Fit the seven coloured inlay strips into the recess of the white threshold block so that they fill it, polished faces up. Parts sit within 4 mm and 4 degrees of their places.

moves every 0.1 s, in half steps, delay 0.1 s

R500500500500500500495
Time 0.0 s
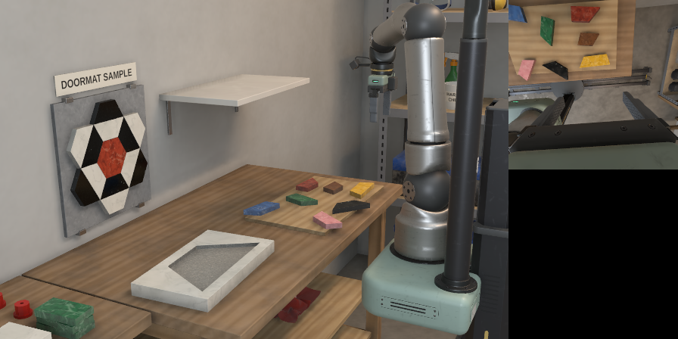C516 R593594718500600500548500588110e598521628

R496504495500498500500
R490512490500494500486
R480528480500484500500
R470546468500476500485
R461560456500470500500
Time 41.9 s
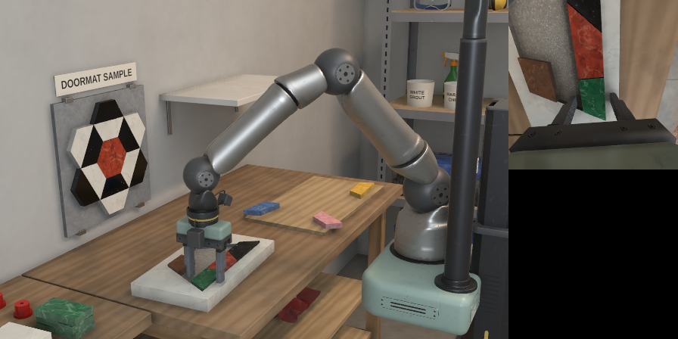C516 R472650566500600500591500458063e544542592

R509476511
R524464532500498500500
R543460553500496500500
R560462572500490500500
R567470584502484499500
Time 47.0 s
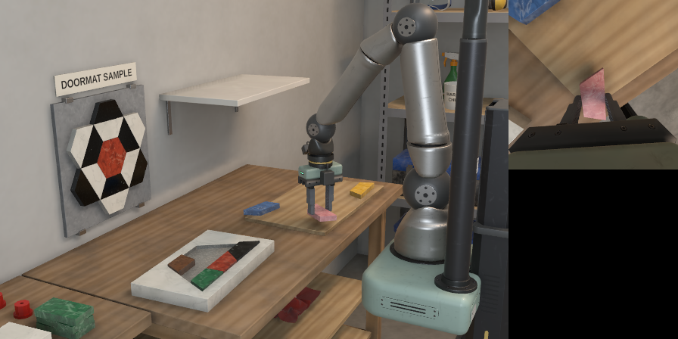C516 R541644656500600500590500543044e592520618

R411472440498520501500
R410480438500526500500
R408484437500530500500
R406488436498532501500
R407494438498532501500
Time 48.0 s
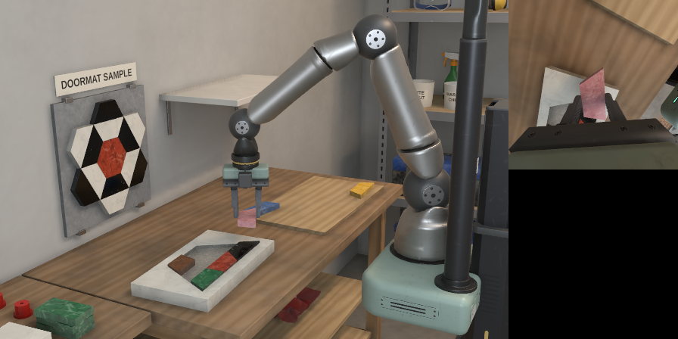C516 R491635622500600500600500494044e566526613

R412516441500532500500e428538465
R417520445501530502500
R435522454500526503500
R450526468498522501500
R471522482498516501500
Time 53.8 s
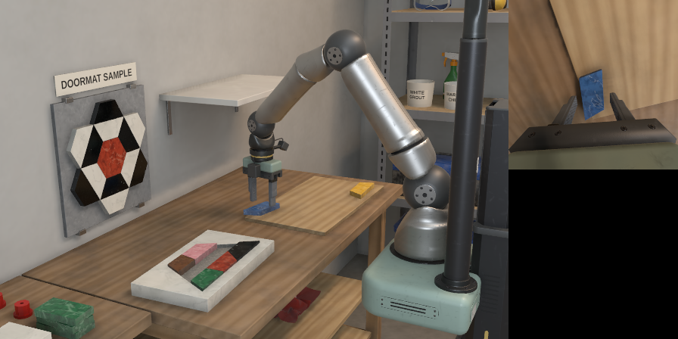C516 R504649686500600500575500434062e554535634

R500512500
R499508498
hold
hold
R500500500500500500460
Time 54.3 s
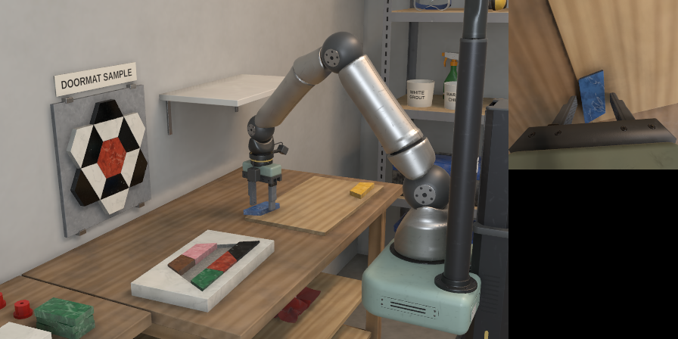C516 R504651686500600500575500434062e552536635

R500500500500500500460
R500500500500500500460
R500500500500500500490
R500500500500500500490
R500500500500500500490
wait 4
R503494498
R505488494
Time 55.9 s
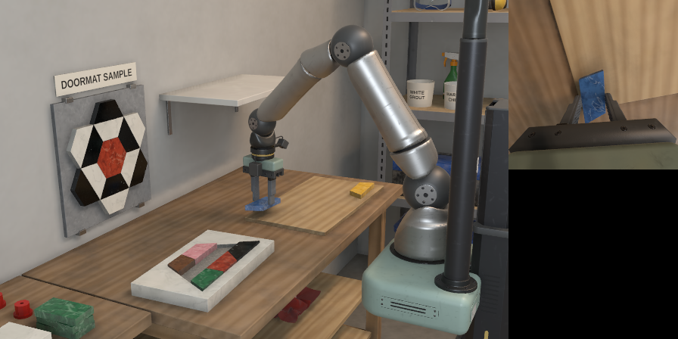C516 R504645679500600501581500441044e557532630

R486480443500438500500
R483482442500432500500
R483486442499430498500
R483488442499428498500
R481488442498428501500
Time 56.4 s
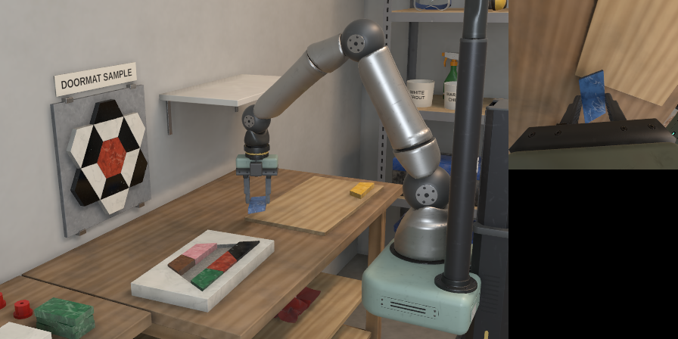C516 R500640663500600500600500498044e563529626

R479488443498430501500
R479492443500430500500
R479494443500428500500
R478494441500428500500
R478494441500430500500
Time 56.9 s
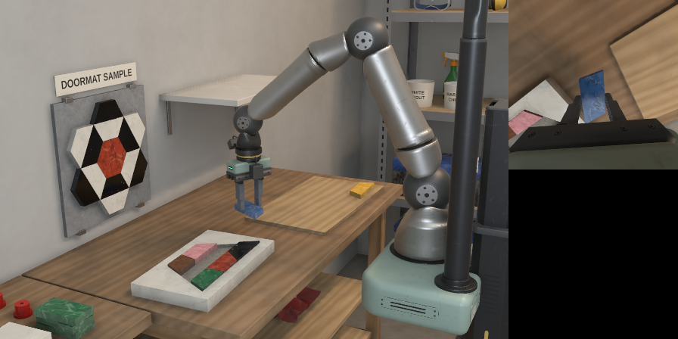C516 R494638647500600500578500562044e565527623

R478494441500430500500
R478496441500428500500
R477498444500428500500
R476500443500430500500
R476500443500430500500
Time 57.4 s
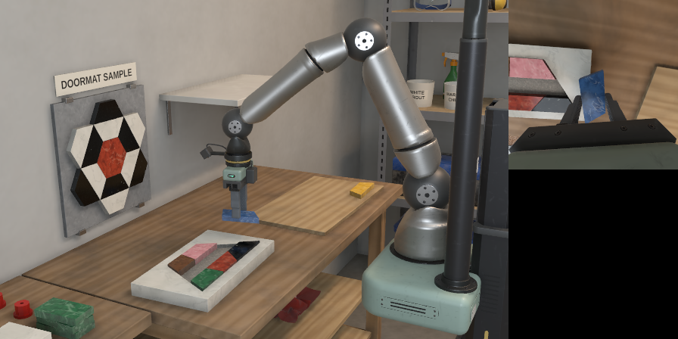C516 R488637631500600500521500598044e563528621

R478502441500428500500
R477502444500428500500
R476506443498430501500
R477510444500430500500
R477512447500428500500
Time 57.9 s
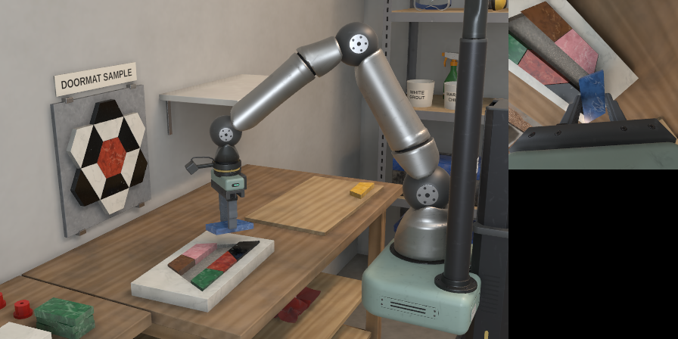C516 R482638615500600500455500589044e559530621

R478514451500430500500
R484518462500436500500
R489518473500446500500
R495516486498462501500
R496510495498476501500
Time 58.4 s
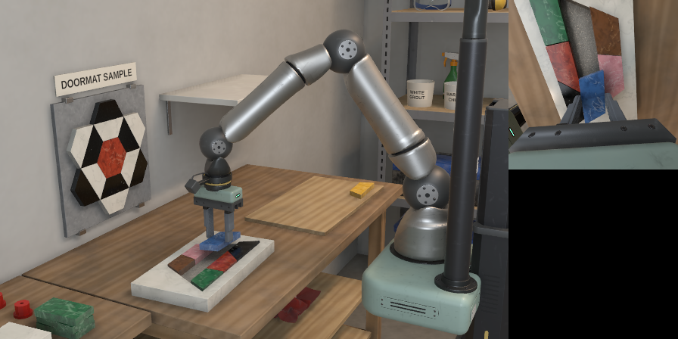C516 R477643605500600500413500549044e551534621

R500506500
hold
hold
hold
R500500500
R500504500
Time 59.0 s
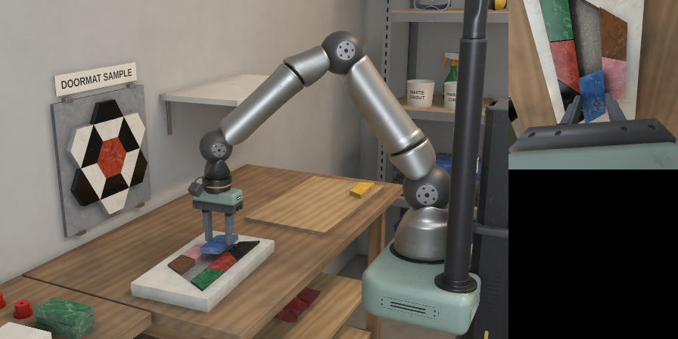C516 R477644605500600500410500543044e550535622

R500508500
R500510500
R500510500
R500510500
R500508500
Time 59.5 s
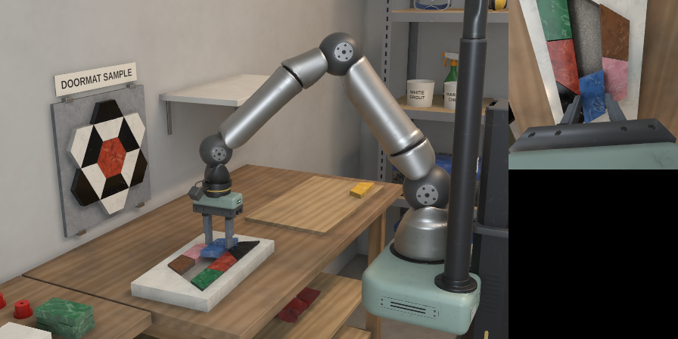C516 R477647605500600500410500543044e549536622

R501508502
R501506502502498499500
R501502502
R501500502500500500500
hold
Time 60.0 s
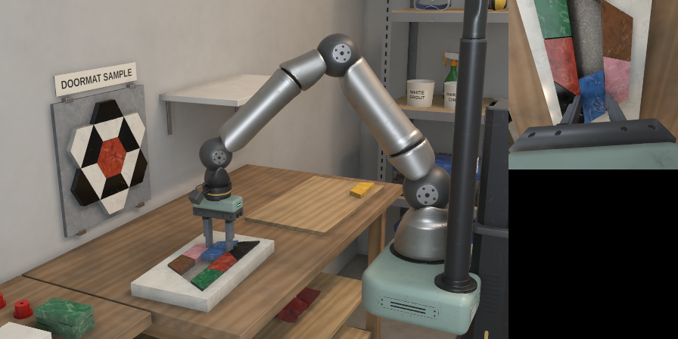C516 R477648605500600500409500542044e548537622

R500500500500500500518
hold
hold
hold
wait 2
R504488505
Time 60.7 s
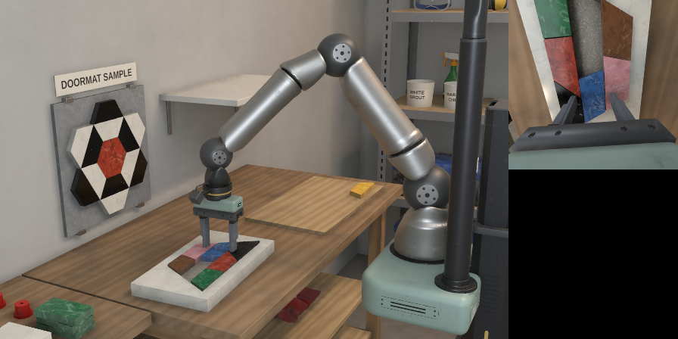C516 R477648605500600500409500542062e548537622

R511478511
R528468534
R546466553
R563468572
R572474584
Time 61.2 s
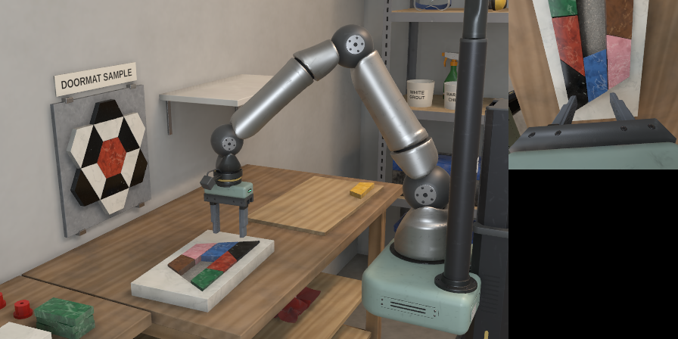C516 R485641614500600500409500542062e556532624

R577480590500502500500
R577484590
R578486592
R578490592
R577492590
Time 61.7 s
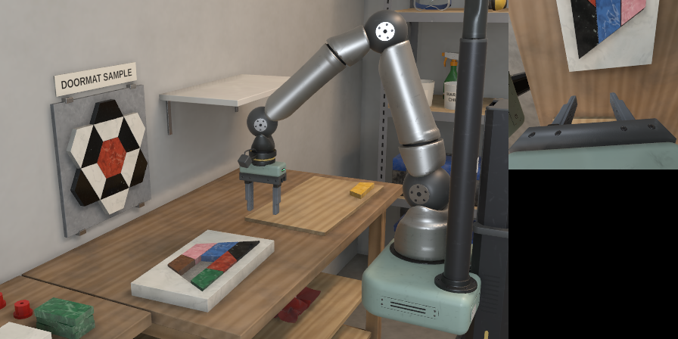C516 R506636639499600500410500543062e576524625

R577494590
R578496592502502499500
R578496592
R578498592
R578500592
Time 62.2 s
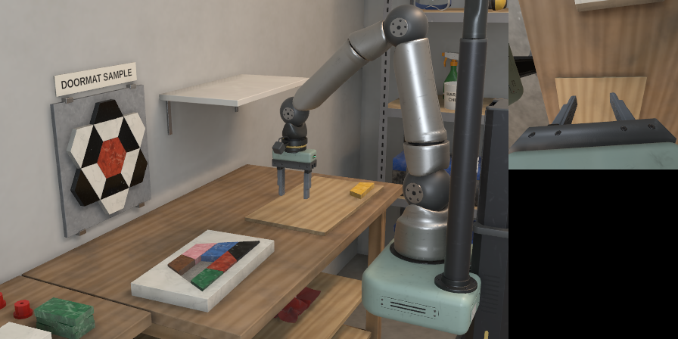C516 R527635663499600500410499544062e587521624

R577500590499502498500
R577502590
R578504592
R578504592
R578506592
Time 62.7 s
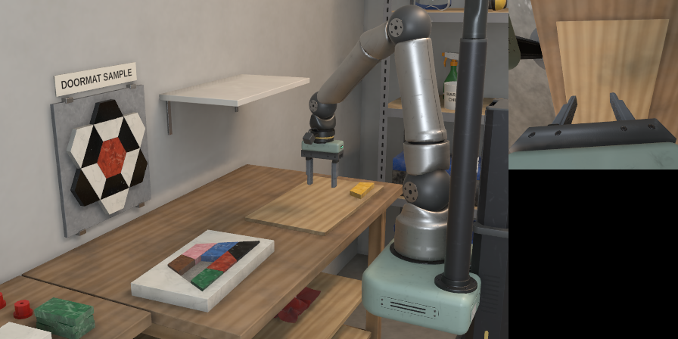C516 R549636689500600499410500545062e591522629

R577508590502502499500
R577512590
R577514590
R573518588
R565522578
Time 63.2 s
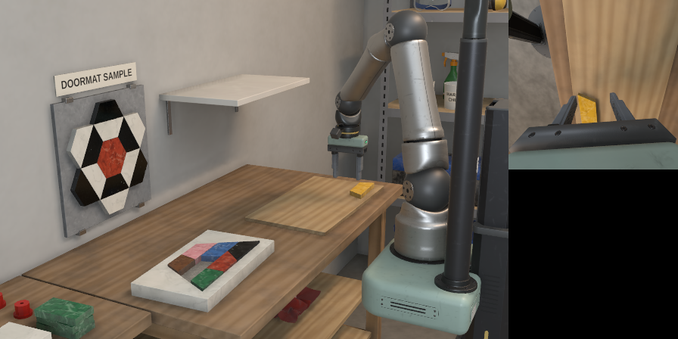C516 R570639713500600499411501545062e592525643

R554524564
R542526548501502502500
R525524529
R513518513
R504510505502500499500
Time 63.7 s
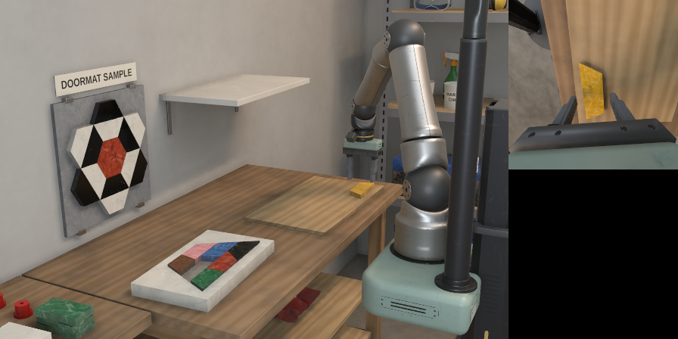C516 R582645727499600499411500546062e594531656

hold
hold
hold
R499504498
R499510498
R497520500
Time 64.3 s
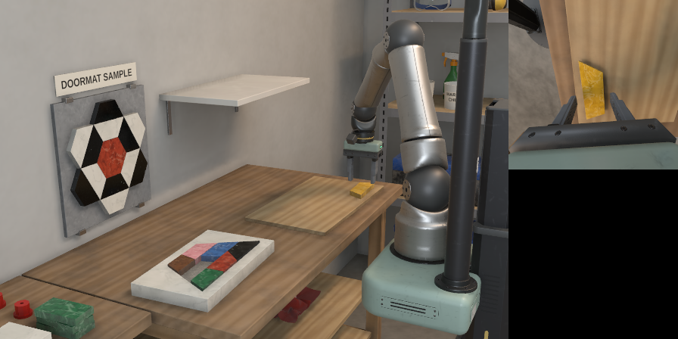C516 R582646727500600500411500546062e594531657

R498524501
R500520500
R502512499
R499506498
hold
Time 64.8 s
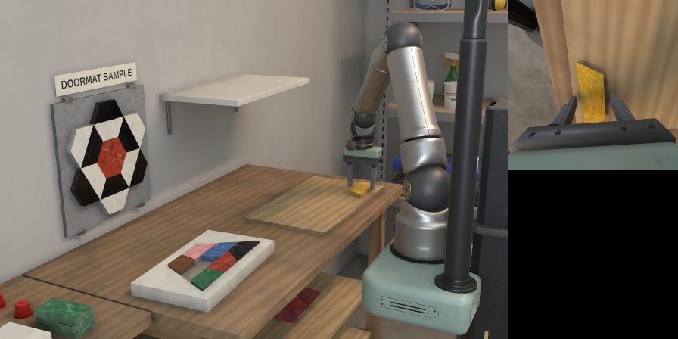C516 R582651727500600500411500546062e593533660

R500500500
R500500500500500500460
R500500500500500500460
R500500500500500500460
R500500500500500500490
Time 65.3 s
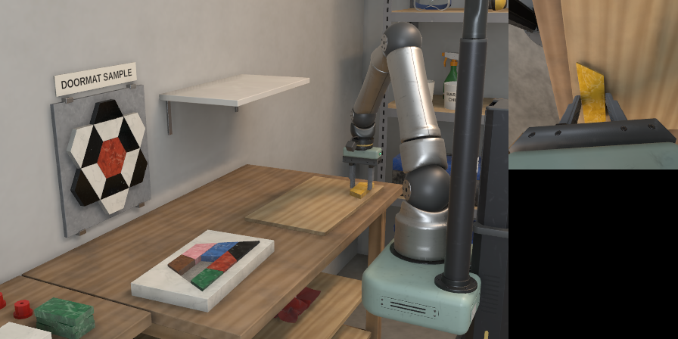C516 R582651727500600500411500546043e593533660

R500500500500500500490
R500500500500500500490
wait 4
R498488497
R491476489
R474464467
R457458447
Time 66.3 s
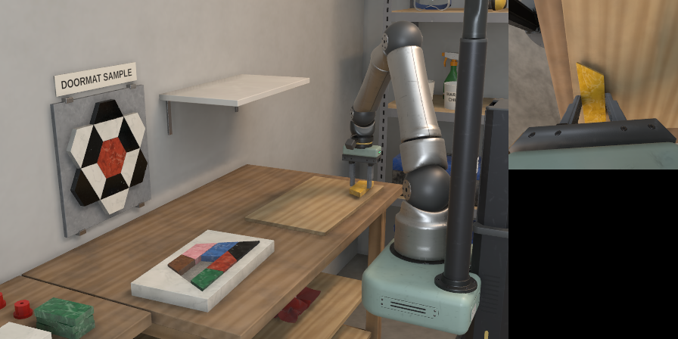C516 R581649726500600500411500546044e593532658

R442460428
R431468414
R427476408
R429480408
R429484408
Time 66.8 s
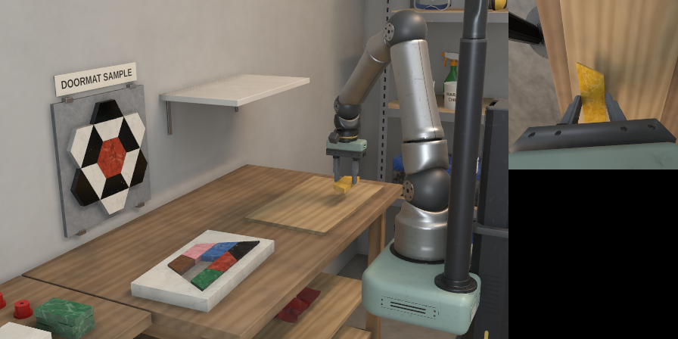C516 R565640706500600500411500546044e591524640

R427486408
R425488406498498501500
R425490406
R427490408
R427492408
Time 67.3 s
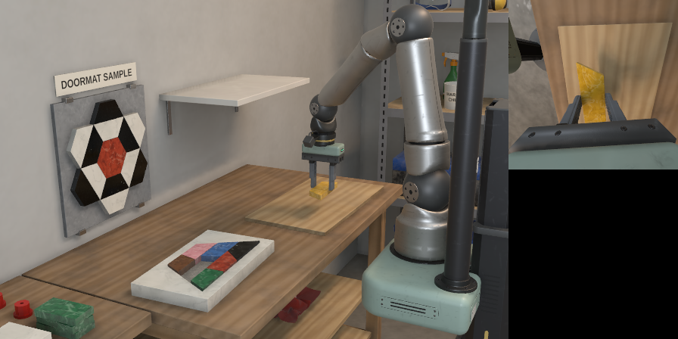C516 R545636680500600500411500545044e591521627

R427494408500498500500
R427496408
R425496406
R425498406
R427498408
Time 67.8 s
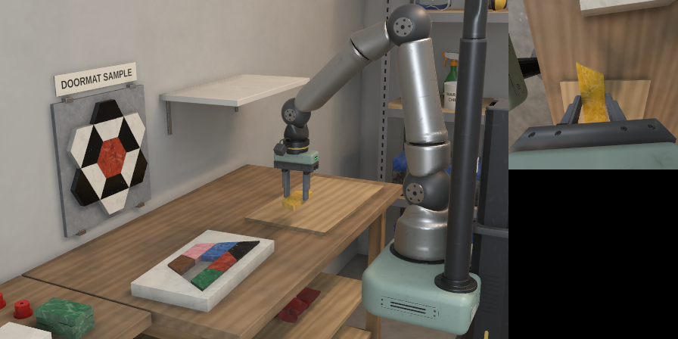C516 R524635655500600501411500545044e588521622

R427498408
R425500406498498501500
R427502408
R427502408
R427504408
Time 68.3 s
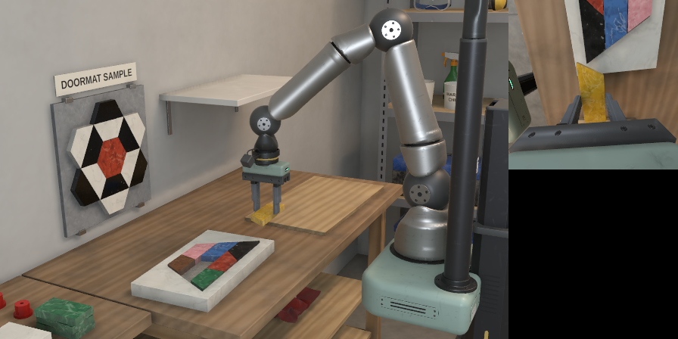C516 R504635629500600500410500544044e577523623

R427506408
R425506406
R425508406500498500500
R427510408
R430514412
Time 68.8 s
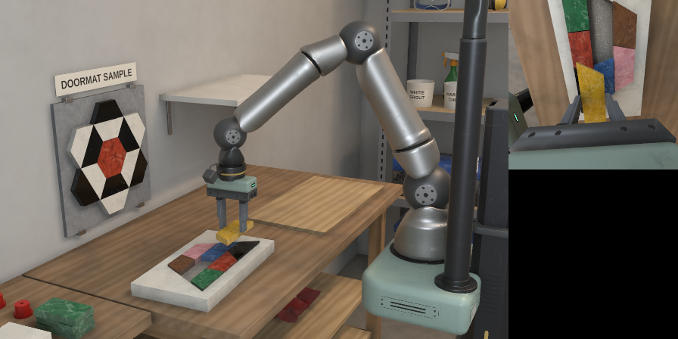C516 R483637603500600500410500543044e558530621

R435516419
R446518433
R461518449
R476518468498498501500
R488516484
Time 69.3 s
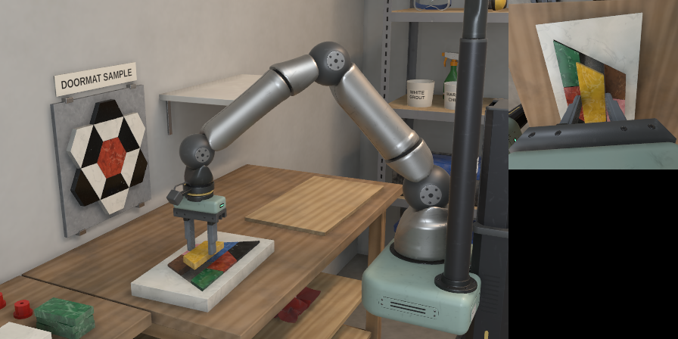C516 R467642583500600500410500543044e541541614

R496508495
hold
hold
hold
R500502500
R500506500
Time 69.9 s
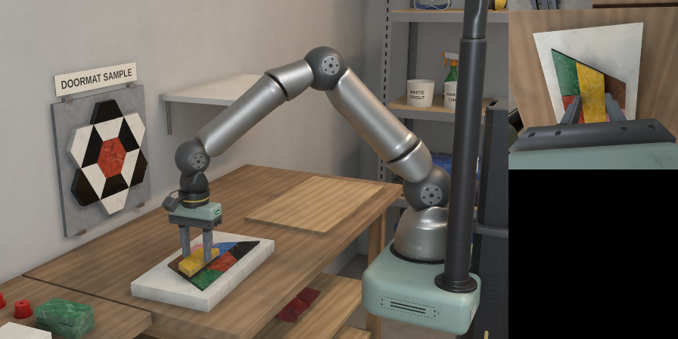C516 R466644581500600500409500542044e539543613

R500510500
R501510502
R501510502
R500508500
R500508500
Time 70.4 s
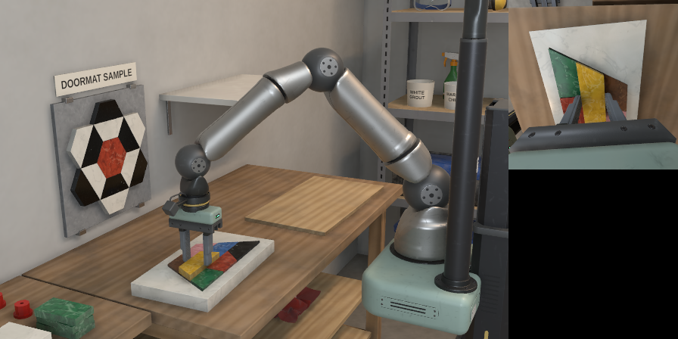C516 R466647581500600500409500542044e538544613

R500506500
hold
R500500500
hold
R500500500500502500518
hold
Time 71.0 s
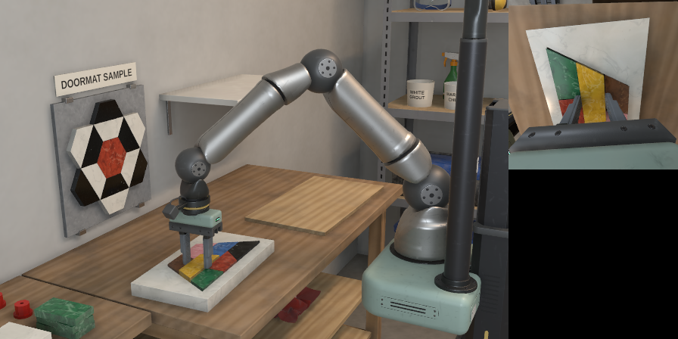C516 R466648581500600500409500542044e537544613

R500500500500500500500
hold
hold
hold
R501492502
R503480500
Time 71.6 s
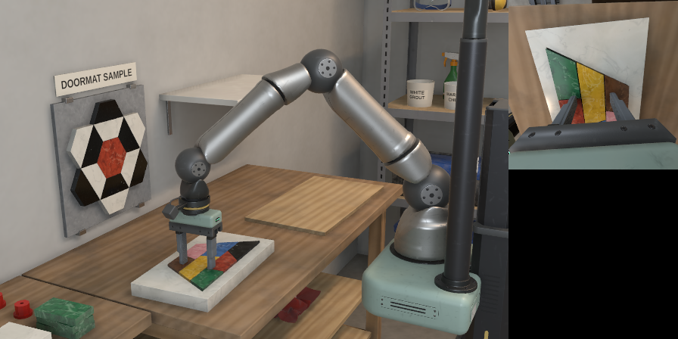C516 R466648581500600500410500543062e537544613

R508464501
R516450505
R530440507
R539436508
R546442510
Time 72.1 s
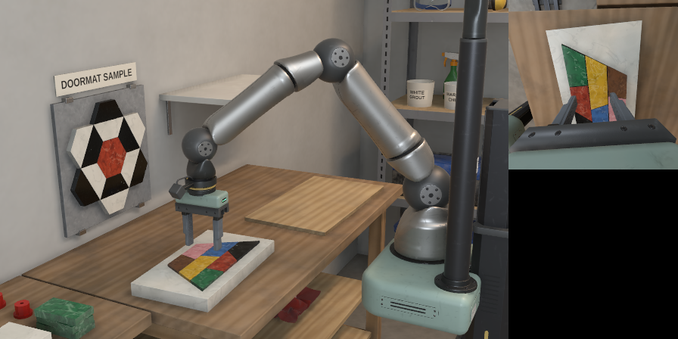C516 R471636582500600500410500543062e544539614

R546450510
R542460508
R533470507
R522480506
R514488505
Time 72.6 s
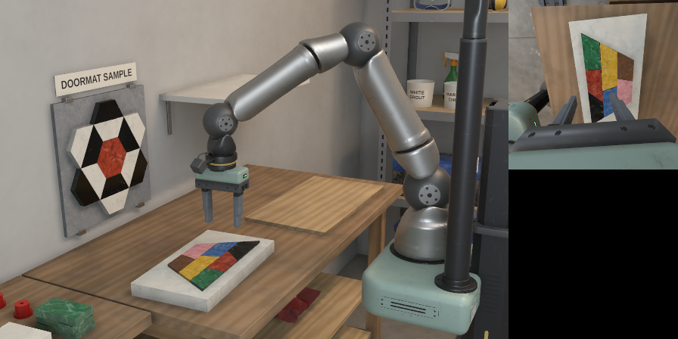C516 R482624584500600500410500543062e558530615

R507496502
hold
hold
hold
hold
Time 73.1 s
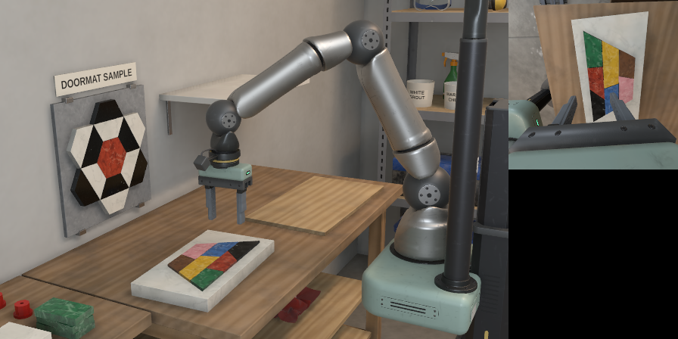C516 R483623585500600500410500543062e561529615

hold
hold
hold
hold
hold
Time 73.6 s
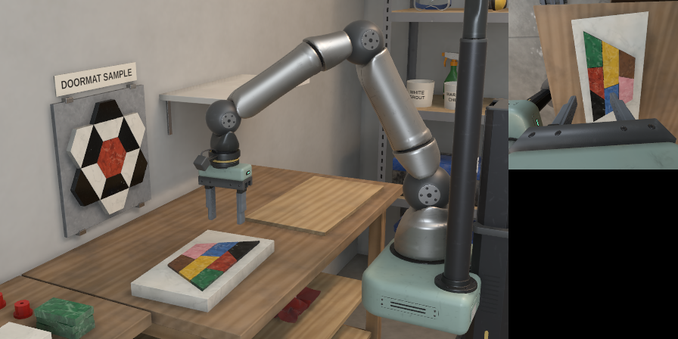C516 R483623585500600500410500543062e561529615

done
